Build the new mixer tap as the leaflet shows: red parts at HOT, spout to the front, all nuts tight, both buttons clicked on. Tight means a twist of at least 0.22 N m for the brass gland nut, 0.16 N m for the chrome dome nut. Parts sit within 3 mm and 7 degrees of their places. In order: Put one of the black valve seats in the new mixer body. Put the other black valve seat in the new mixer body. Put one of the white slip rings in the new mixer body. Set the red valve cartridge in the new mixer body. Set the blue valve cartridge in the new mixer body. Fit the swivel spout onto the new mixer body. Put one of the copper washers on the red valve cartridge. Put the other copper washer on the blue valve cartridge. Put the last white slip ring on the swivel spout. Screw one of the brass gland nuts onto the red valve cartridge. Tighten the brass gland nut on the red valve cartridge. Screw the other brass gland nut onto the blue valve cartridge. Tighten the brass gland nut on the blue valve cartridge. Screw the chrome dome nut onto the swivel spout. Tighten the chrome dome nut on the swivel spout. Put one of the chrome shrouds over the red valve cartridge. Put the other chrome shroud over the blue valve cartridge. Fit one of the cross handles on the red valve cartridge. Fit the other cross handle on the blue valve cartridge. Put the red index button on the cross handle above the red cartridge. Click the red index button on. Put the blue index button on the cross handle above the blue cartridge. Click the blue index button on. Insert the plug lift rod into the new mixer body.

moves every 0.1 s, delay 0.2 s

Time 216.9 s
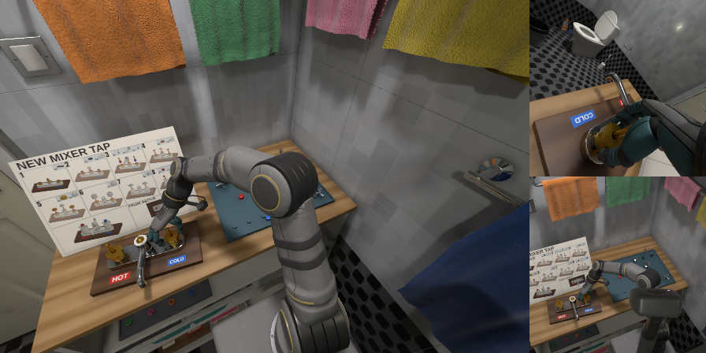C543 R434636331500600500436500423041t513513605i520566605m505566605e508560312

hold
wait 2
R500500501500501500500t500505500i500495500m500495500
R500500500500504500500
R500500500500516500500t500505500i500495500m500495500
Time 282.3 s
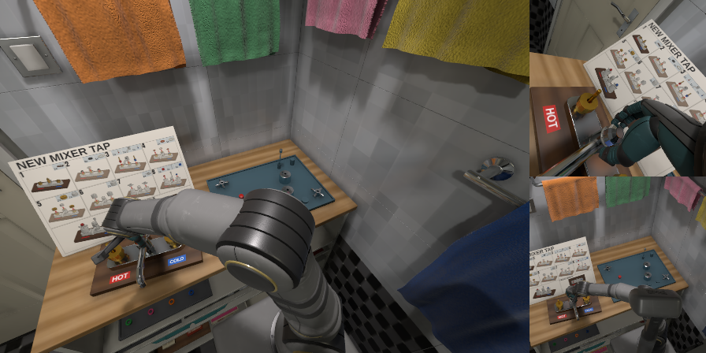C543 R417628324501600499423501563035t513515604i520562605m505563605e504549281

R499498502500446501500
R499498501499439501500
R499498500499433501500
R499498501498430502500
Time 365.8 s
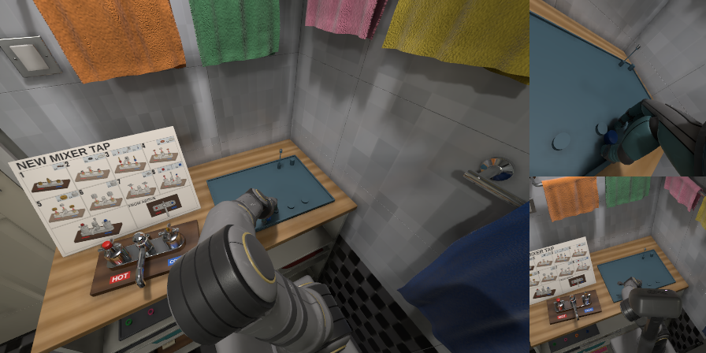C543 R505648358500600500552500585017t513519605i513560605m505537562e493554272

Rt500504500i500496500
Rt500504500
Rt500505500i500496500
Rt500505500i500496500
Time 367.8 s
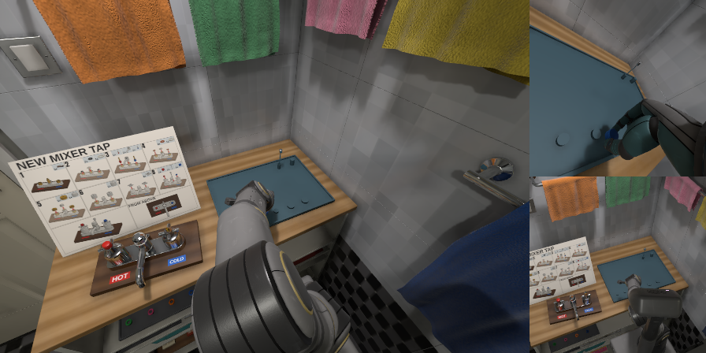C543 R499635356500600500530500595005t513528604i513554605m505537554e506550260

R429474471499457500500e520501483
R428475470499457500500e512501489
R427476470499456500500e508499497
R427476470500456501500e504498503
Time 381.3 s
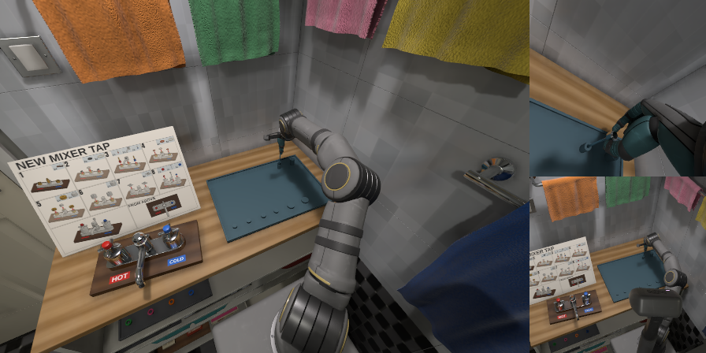C543 R518627425500600500495500600007t513526604i513554605m506536562e544572324

Rt500504500i500496500
Rt500502499i500498499
Rt500506498i501494498m500500498
Rt501508497i502492497m500500497
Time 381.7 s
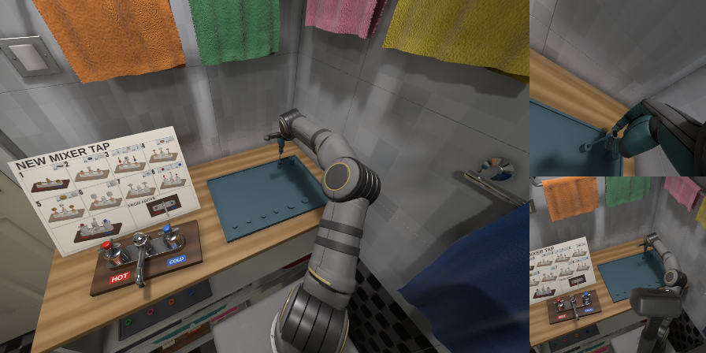C543 R518627425500600500495500600003t513529605i513552605m506537562e544572324

hold
Rt501509497i501492497m500500497
Rm500500497
Ri501491497
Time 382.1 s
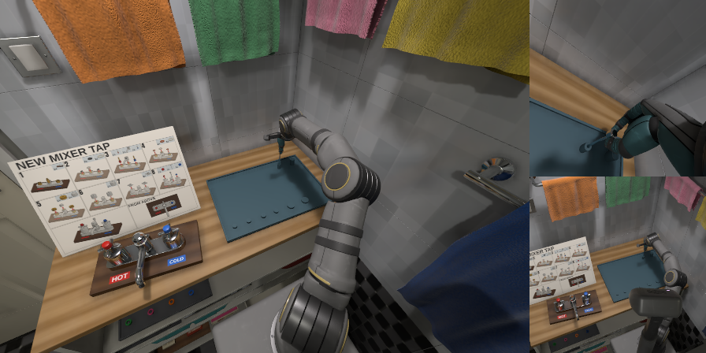C543 R518627425500600500495500600002t513530604i514551605m506537559e544572324

Rm500500497
hold
R500491500t501509497m500500497
R500475500
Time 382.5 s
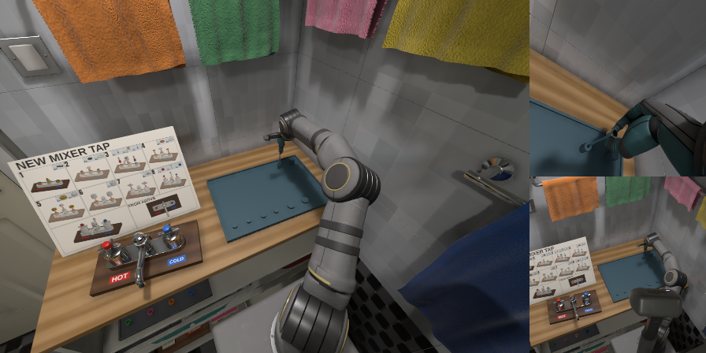C543 R518627425500600500495500600002t513530604i513551605m506537556e544572324

R492462493500495500500
R478458481500485500500m500501498
R461464467500475500500
R448476455500468500500
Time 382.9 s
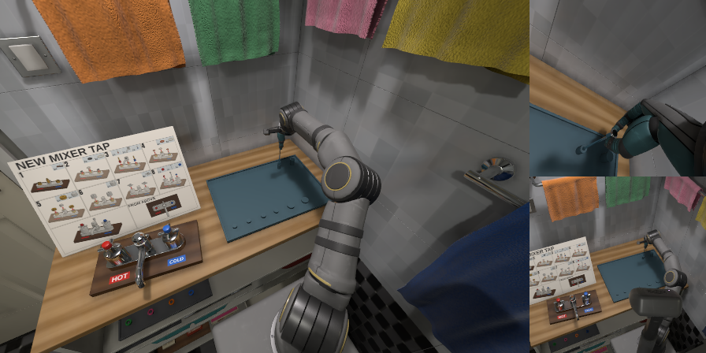C543 R517620424500600500493500600002t513530604i513551605m506537554e544571323

R440486448500466500500
R436493444500465500500
R435495443499465500500
R435496443499465500500
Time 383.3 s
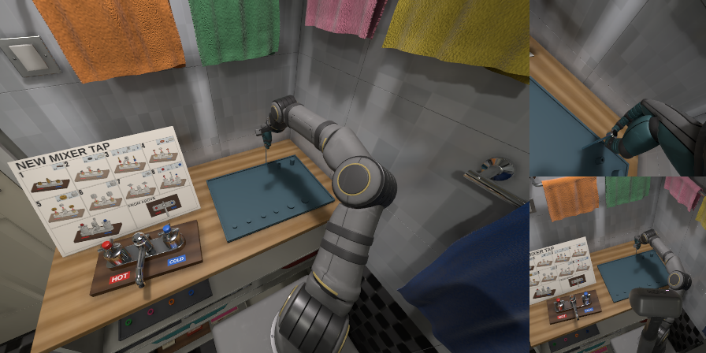C543 R499612408500600501457500590002t513530604i513551605m506538552e548565315

R435496443499465501500
R434496443499466501500
R434496442499466501500
R434496442500465500500
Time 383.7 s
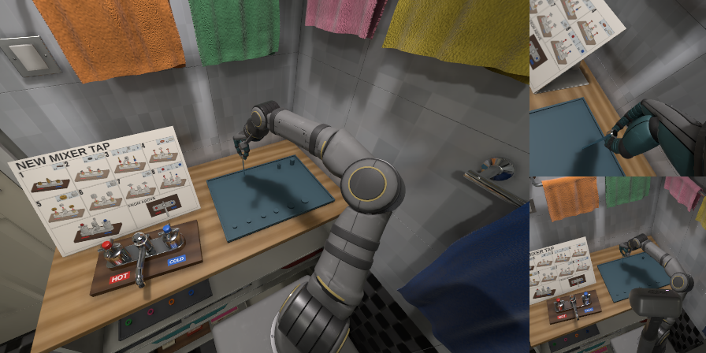C543 R478610390500600500426500567002t513530604i513551605m506538552e549564313

R435496443500465500500
R435496444499465500500
R435496444499466501500
R435496444499466501500
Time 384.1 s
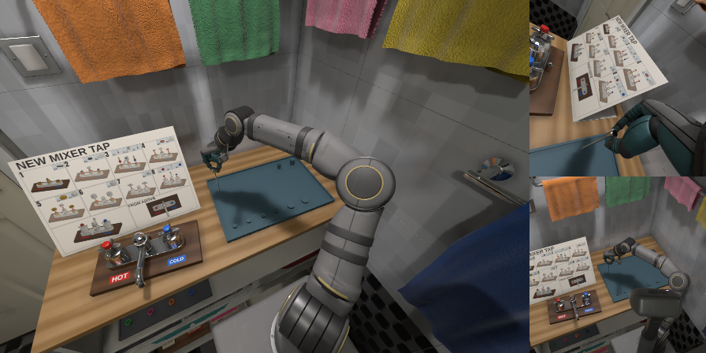C543 R460609373501600501408500539002t513530604i513551605m506538552e547565316

R436496443500466501500
R436496443500466500500
R437497445500466500500
R439499448500468500500
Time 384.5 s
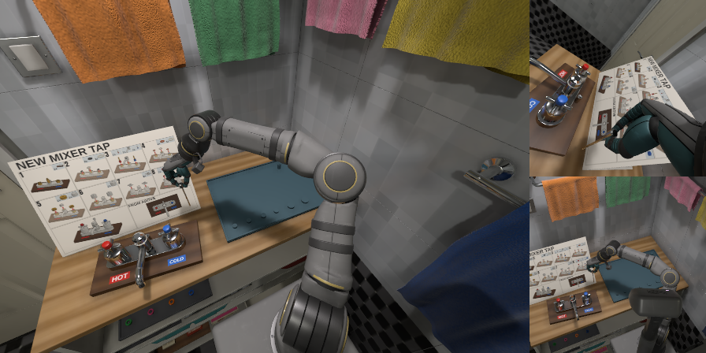C543 R436608353500600500400500497002t513530604i513551605m506538552e534569325

R446503456499472501500
R454508465499479501500
R466513477500486501500
R478515488500493500500
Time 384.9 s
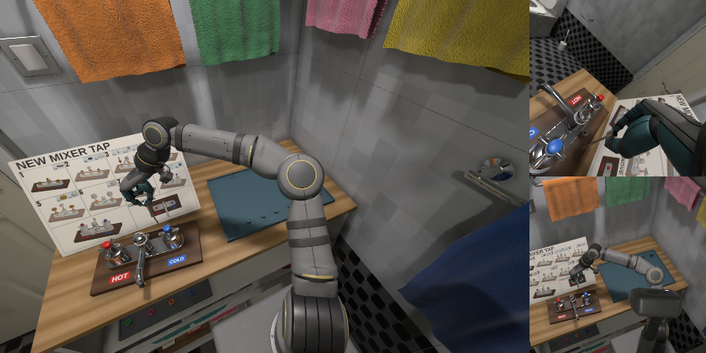C543 R420608339500600500405500468002t513530604i513551605m506538552e520573328

R488513495
hold
hold
hold
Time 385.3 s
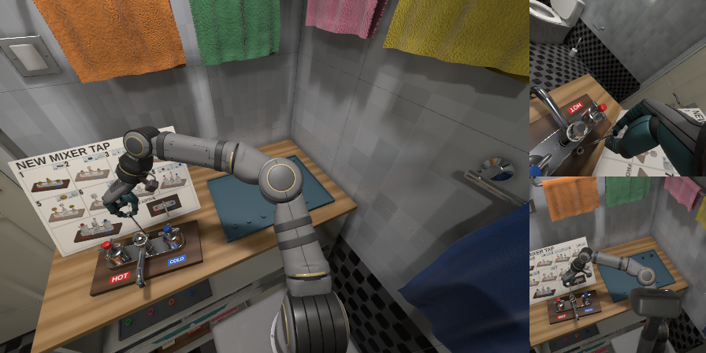C543 R412613334501600500409500459002t513530604i513551605m506538552e510577329

R501500501
hold
hold
hold
hold
R501499501
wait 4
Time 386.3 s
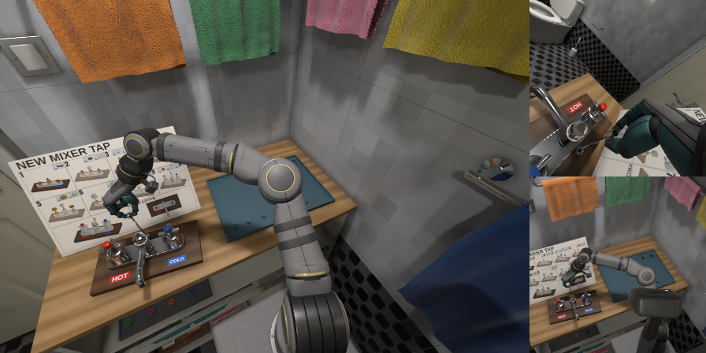C543 R412613334500600500409500460002t513530604i513551605m506538552e510577329

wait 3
R502502501500500497500
R502504501500500494500
R502506501500500493500
R501507500
R502506500
R501505501
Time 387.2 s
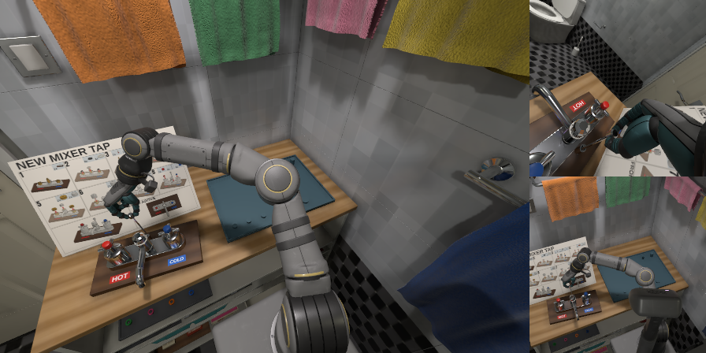C543 R413614335506600500409505460002t513530604i513551605m506538552e508577329

R501503501
R501504500
R501505500
R501506500
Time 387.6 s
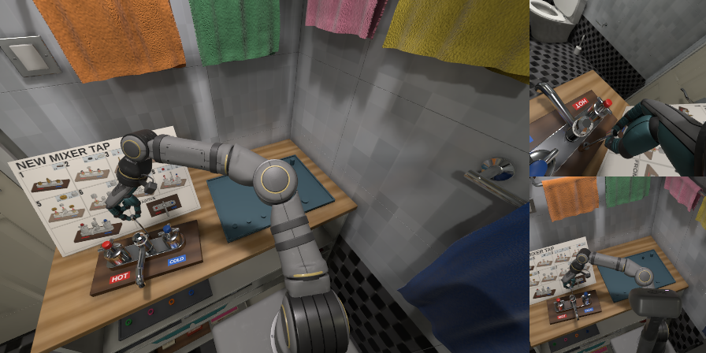C543 R413616335507600500409506460002t513530604i513551605m506538552e508578329

R500510500
R500513500
R501514500
R501513500
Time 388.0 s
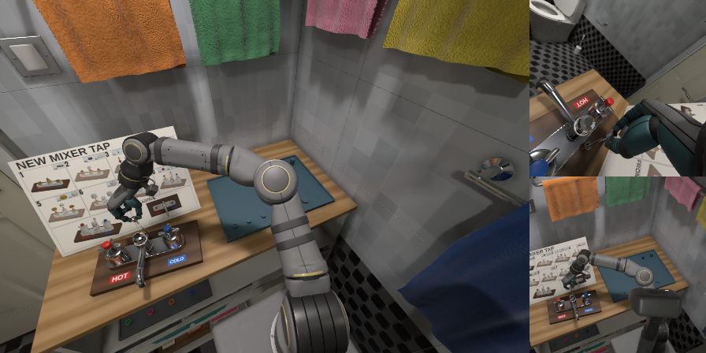C543 R413618335507600500409506460002t513530604i513551605m506538552e508578329

R501509501
hold
hold
hold
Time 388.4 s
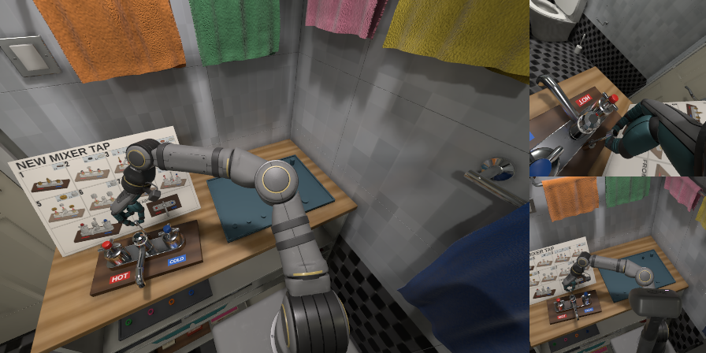C543 R413622334507600500409506460002t513530604i513551605m506538552e509579330

hold
Rt501505499i501495499
R501498500t499500500i500499500
R501496500t500499500i500501500
R501493500t500498500i500501500
R501482501500505500500t500498500i500502500
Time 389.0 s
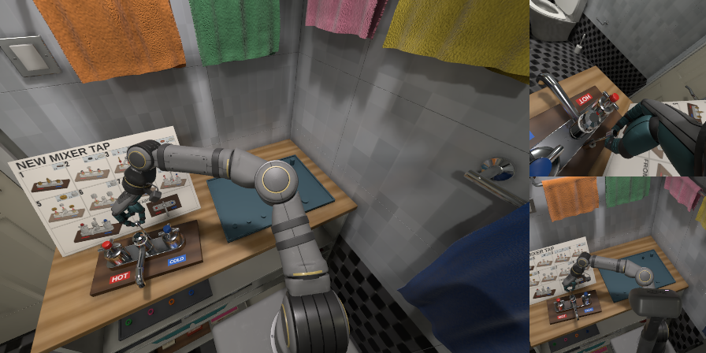C543 R413623335507600500409506460004t513529604i513552605m506538552e509580330

R504470503500511500500t500497500i500503500
R515462511501523501500t500490500i500509500m500499504
R528461520501533502500t500485500i500515500m500499505
R539465528501541502500t500481500i499518500m500500505
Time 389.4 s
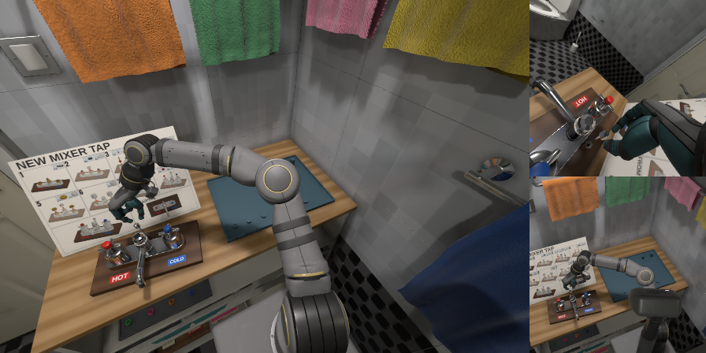C543 R415615335507600499405506469010t513524604i513556605m506537553e511575328

R545468533501544502500t500484500i500514500m499500505
R547471534501545502500i500508500m499500505
R547472534502545502500
R546474533502544502500m500500502
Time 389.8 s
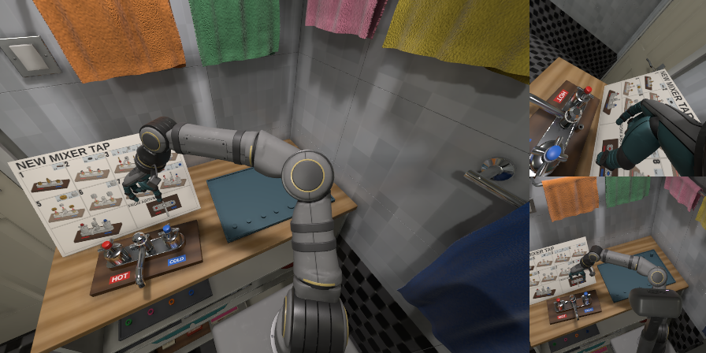C543 R425606344504600498400504509036t513506604i513574605m505537559e522565322

R543475531502541501500t500499500
R537479527501535501500
R531483523501529501500
R523488517501521501500
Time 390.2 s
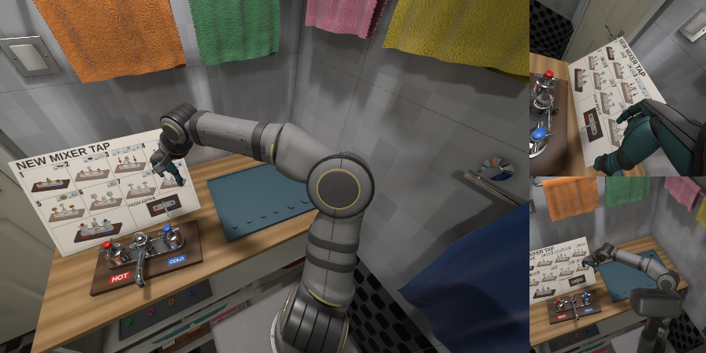C543 R441596355501600499418501558040t513503604i513575605m505537562e531553304

R516492512501515500500
R509496507500508500500
hold
hold
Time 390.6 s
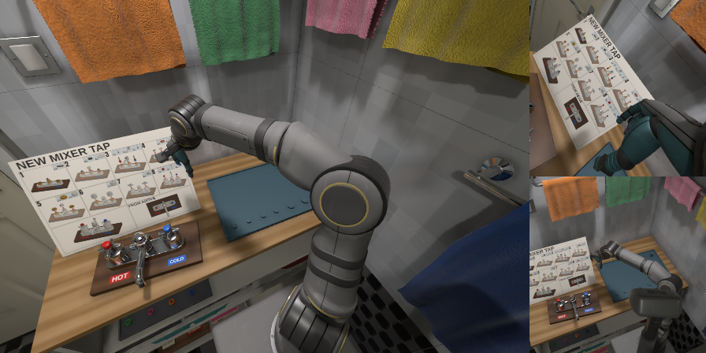C543 R447593360500600500432500573040t513503604i513575605m505537562e531550298

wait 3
R499497500501500500500
R498491497502501501500
R494481493504503503500e500496490
R490472488506504504500
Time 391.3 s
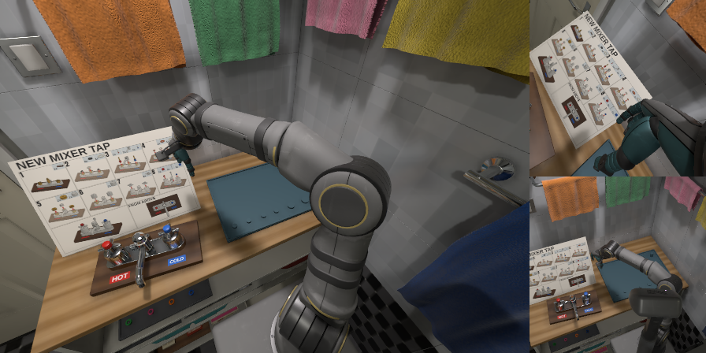C543 R447593360500600500432500574040t513503604i513575605m505537562e531550297

R485465482508505505500
R479463475509506505500
R472466469509507505500e482492468
R464475464508507504500e475493466
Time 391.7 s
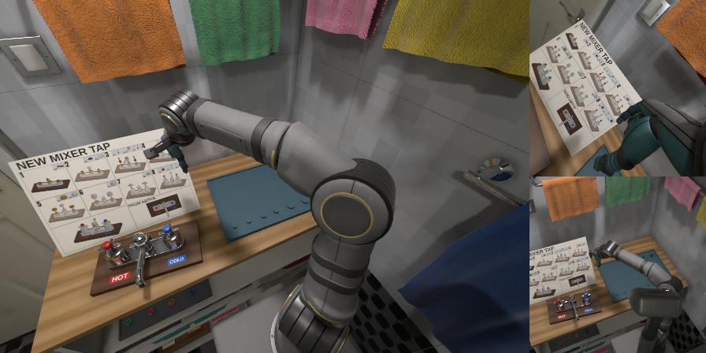C543 R444584356496600507436492576040t513503604i513575605m505537562e530548291

R458489461506506503500e468496467
R453506461504506502500
R450523463501505500500
R450538466497505499500e457505488
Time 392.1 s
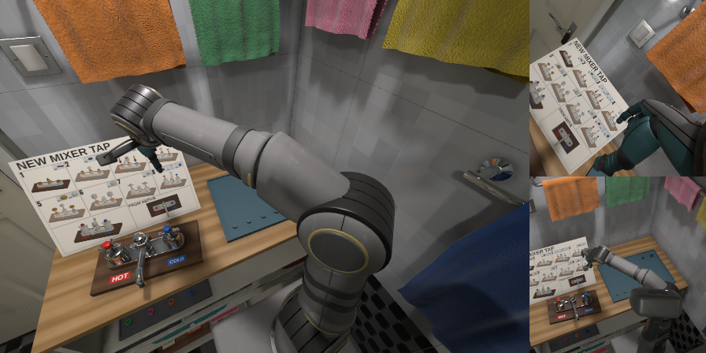C543 R432576345492598516442482580040t513503604i513575605m505537562e521546281

R454549470494505498500e458508495
R460557476491506498500e462509504
R467559480489506498500e465511508
R474555483489505499500e471511511
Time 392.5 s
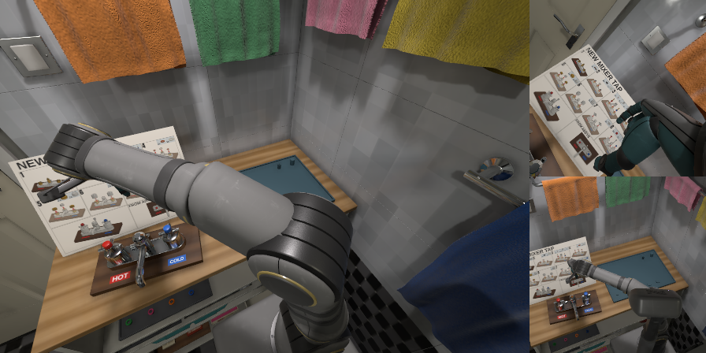C543 R419585335494599516447484583040t513503604i513575605m505537562e511547277

R481546487489504499500e477510511
R487536490491504500500e484508510
R492524494493503500500e489505508
R496513497
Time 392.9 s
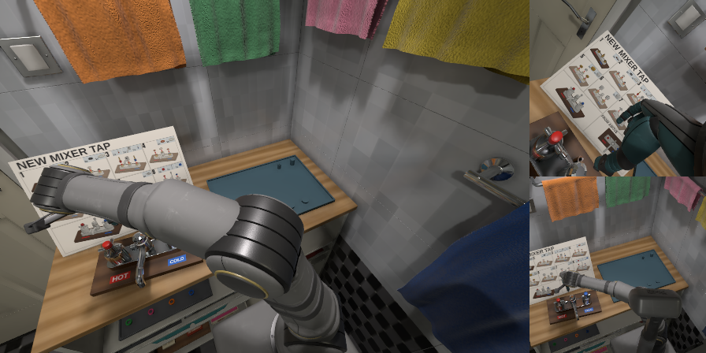C543 R409604328497600504452495587040t513503604i513575605m505537562e500551280

hold
hold
hold
R500508500501500500500t500502500i500498500
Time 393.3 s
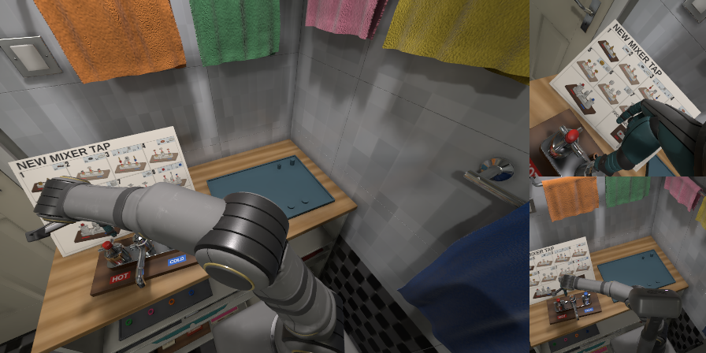C543 R407610326497600499454500589040t513503604i513575605m505537562e497552282

R500517499502501499500t500507500i500492500
R500526498504502499500t500512500i500488500
R500530498504502499500t500511500i500488500
R500532498t500510500i500490500
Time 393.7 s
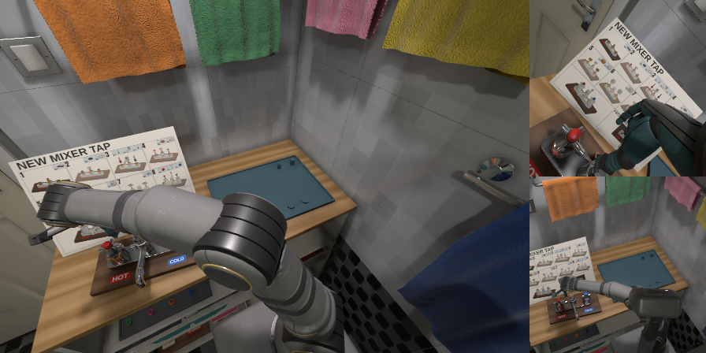C543 R407614326498600500455499589031t513509604i513568605m505537562e496553282

R500532499t500508500i500495500
R501529500t500499500
R501524501t500503499i500493499m500500499
R501519501t500502500i500498500m500500501
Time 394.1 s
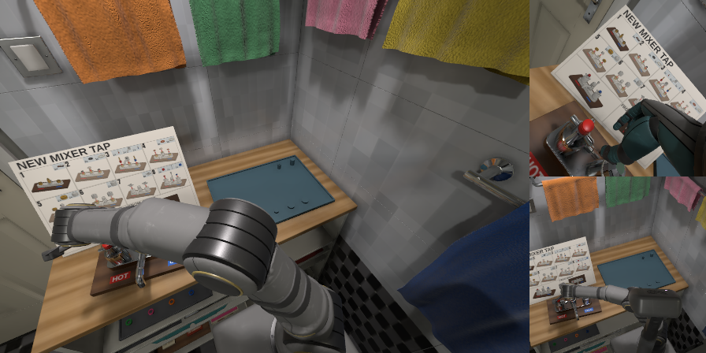C543 R406623325498600503456496590017t513518605i513560605m505537562e494554281

R501516500t500504499i500497499m500499500
R501514500t500500501i500502500m500500501
R501513500t500501500
R500513501
